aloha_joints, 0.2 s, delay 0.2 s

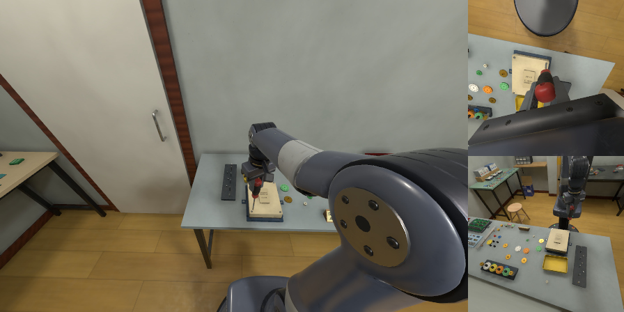R joints -13 11 95 0 74 166, 406 77 1043, 1 0 -100, -46 89 -1, 31. Torso joints 469. Base. Camera 25 155 1505, 77 1 -64, 2 -100 0
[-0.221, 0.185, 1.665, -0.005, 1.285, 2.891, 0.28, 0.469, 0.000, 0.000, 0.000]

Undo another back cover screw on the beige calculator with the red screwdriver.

[-0.222, 0.193, 1.666, -0.006, 1.277, 2.895, 0.20, 0.469, 0.000, 0.000, 0.000]
